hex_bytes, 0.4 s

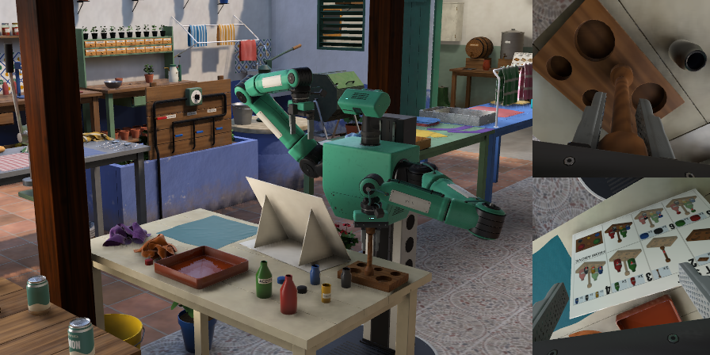R 128 446 2517, 3 100 3, 50 1 -87, 110. L 339 764 2155, 0 100 0, -100 0 4, 30. Base. Camera 887, 0 24 97, 100 1 0

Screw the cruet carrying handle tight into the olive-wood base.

8008008008008008000007FF7FE80C80280387FFED800800800
